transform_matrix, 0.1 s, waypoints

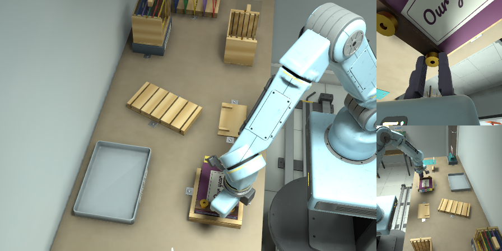R 409 317 866, -1 0 -100, -52 -85 0, 19. Camera 474 866 1859, 7 -62 -78, -99 -14 3
matrix: 0.851 -0.525 -0.006 0.409 -0.525 -0.851 0.002 0.317 -0.005 0.002 -1.000 0.866; gripper: 0.019

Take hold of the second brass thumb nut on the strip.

matrix: 0.165 -0.986 -0.004 0.404 -0.986 -0.165 -0.003 0.324 0.002 0.004 -1.000 0.866; gripper: 0.000
